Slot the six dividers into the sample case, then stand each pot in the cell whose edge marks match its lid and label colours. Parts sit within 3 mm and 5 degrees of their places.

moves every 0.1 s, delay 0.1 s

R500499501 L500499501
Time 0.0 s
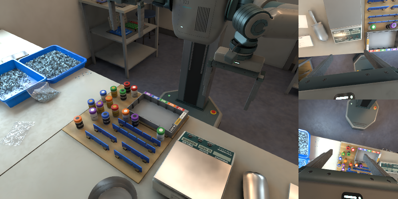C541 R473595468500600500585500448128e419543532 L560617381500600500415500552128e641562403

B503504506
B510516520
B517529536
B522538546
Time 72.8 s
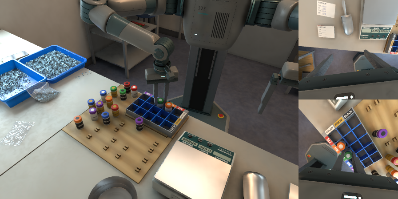C541 R509659425500600500401500483030e440570469 L601617361500600500407500537128e677561397

hold
R500500501
hold
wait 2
R500484501
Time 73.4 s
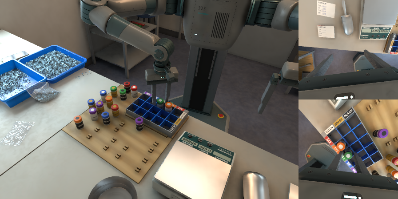C541 R509660425500600500401500483046e440570469 L601617361500600500407500537128e677561397

R499469500
R493460492e498477507
R485462482e498480507
R472477466e500489503
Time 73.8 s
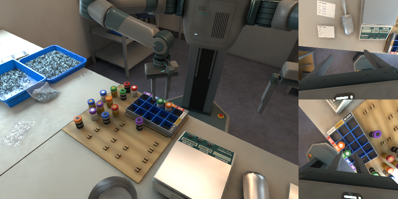C541 R508651423500600500401500483046e440566471 L601617361500600500407500537128e677561397

R462492453
R456503446
R455509445
R462512454
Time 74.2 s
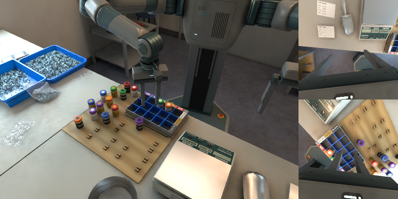C541 R495647407500600501401501483046e440564471 L601617361500600500407500537128e677562397

R472515466
R484514481
R492512491
hold
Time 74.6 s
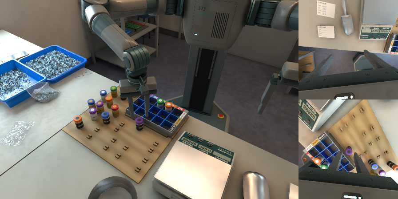C541 R486652396500600501401501483046e442569467 L601617361500600500407500537128e677562397

hold
hold
hold
R500508501
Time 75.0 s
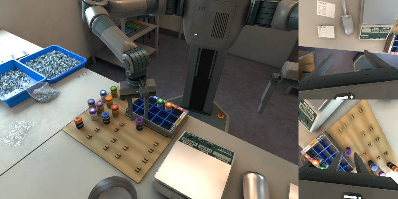C541 R485654395500600500401500483046e442570467 L601617361500600500407500537128e678562397

R500515501
R500518501
R500515501
R500510501
